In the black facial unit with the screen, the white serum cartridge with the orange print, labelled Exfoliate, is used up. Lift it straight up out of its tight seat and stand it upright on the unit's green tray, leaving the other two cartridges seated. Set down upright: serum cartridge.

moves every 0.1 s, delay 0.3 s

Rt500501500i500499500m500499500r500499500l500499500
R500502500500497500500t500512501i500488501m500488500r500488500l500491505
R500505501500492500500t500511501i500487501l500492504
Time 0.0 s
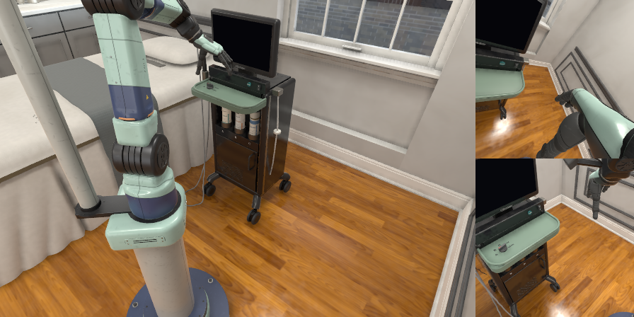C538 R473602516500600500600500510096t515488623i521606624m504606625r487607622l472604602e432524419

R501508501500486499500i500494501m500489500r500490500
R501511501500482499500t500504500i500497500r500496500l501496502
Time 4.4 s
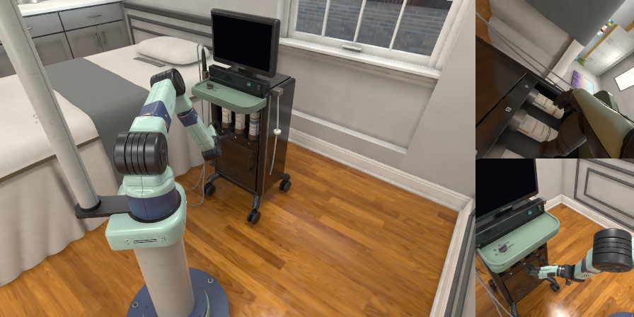C538 R479706579564504577423498564076t515502624i521592626m504593625r488593622l473594607e432615503

hold
hold
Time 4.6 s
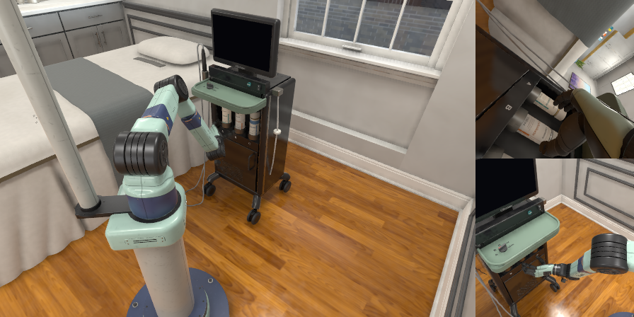C538 R482707584563500578422500563076t515502624i521592626m504593625r488593622l473594607e434618504

hold
hold
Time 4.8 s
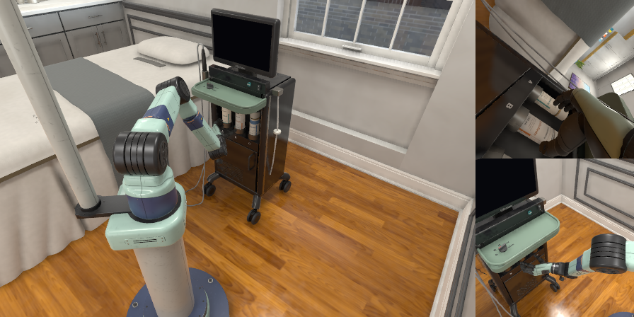C538 R482707585563500578422500563076t515502624i521592626m504593625r488593622l473594607e435619503

R501499502
R508498510
R515497520
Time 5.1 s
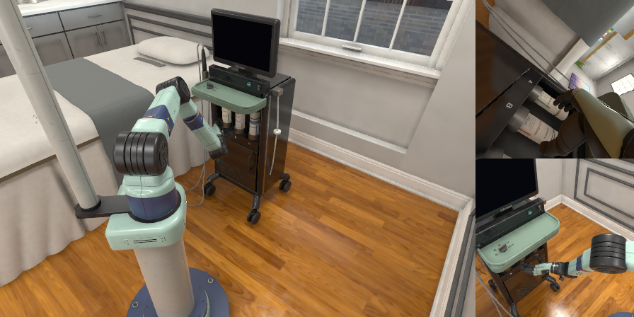C538 R483707585563500578422500563076t515502624i521592626m504593625r488593622l473594607e435619503

R523498529
R527498534
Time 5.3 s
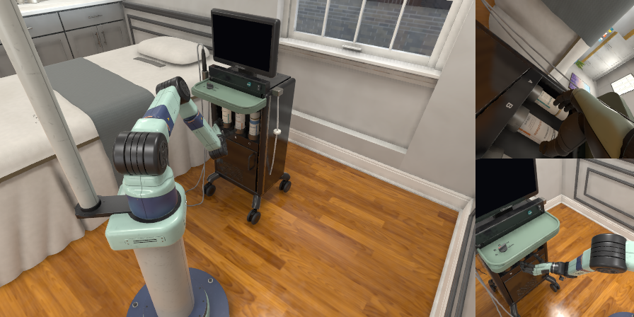C538 R483707586563500578422500563076t515502624i521592626m504593625r488593622l473594607e436619503

R529500536
R528499534
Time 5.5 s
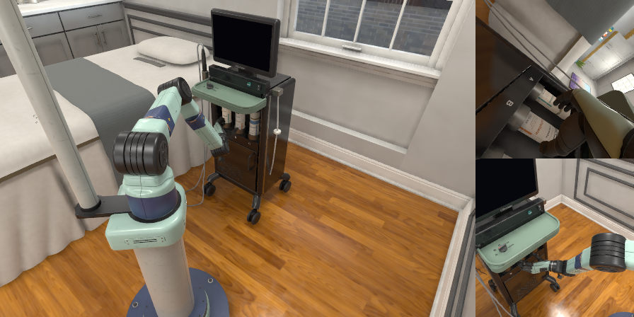C538 R487706590563500578422500563076t515502624i521592626m504593625r488593622l473594607e438620503

R523500529
R518500522
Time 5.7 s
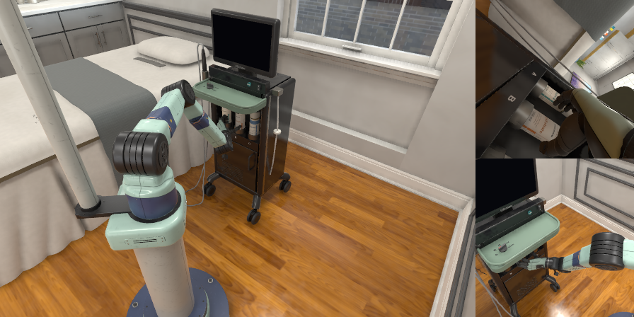C538 R491706596563500578422500563076t515502624i521592626m504593625r488593622l473594607e442623503

R511501513
hold
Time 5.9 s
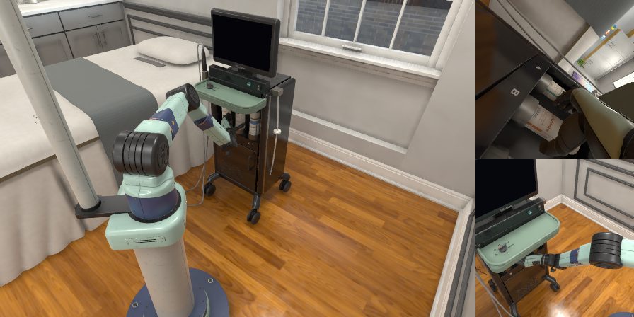C538 R496706602563500578422500563076t515502624i521592626m504593625r488593622l473594607e445627502

hold
hold
